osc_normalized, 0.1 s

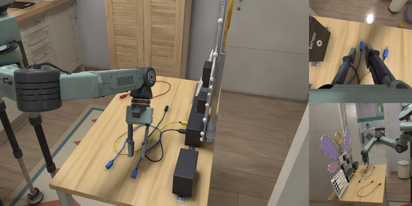R 673 78 73, 20 -55 -81, -94 -35 0, 26. Base. Camera 1003 -451 675, -37 74 -55, 89 45 1

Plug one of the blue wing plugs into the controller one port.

[-0.002, -0.006, -0.002, 0.002, -0.005, -0.006, 0.57, 0.000, 0.000, 0.000]
